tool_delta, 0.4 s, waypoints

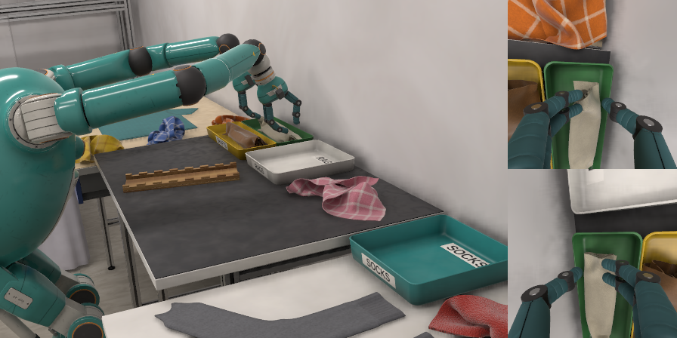R 66 428 1763, 38 92 14, -86 40 -32, 28, tips 0 -23 145, 12 21 146, -12 22 147. L -10 427 1971, 37 92 14, 86 -39 33, 27, tips 0 23 146, 12 -22 146, -12 -22 147. Base. Camera 498, -2 30 95, 100 8 0

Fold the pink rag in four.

R505512436500500500499t500500500i500500500m500500500 L505487436500500500500t500500500i500499500m500500500 B500500500
